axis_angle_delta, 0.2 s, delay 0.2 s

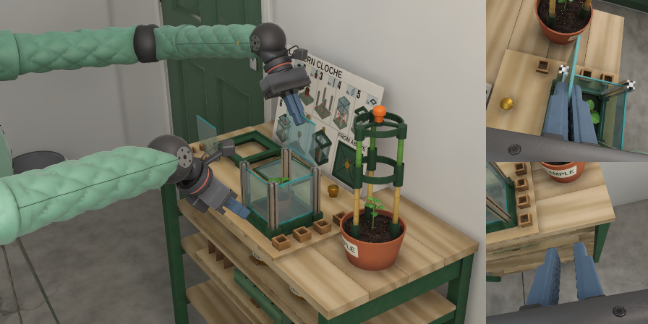R 600 -516 236, 66 14 -74, 21 -98 0, 16. L 850 -227 262, 14 -62 -77, -98 -22 0, 2. Base. Camera 253 -1645 970, 27 84 -47, 95 -32 -4

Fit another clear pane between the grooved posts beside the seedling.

right position: 0.0 0.0 0.0; rotation: -0.87 0.47 -0.18 0.1
left position: 0.1 -0.1 -0.7; gripper: 0.0
base: 0.0 0.0 0.0
